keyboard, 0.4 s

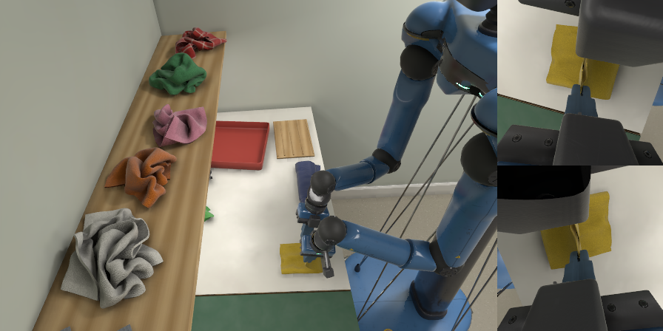R 109 1019 734, -24 95 -19, -97 -24 1, 2. L 109 1017 651, -23 94 24, 97 24 -1, 2. Base. Camera 1855, -5 68 73, 100 8 0

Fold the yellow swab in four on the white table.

R> x2 L> x2 B 23 0 0.0
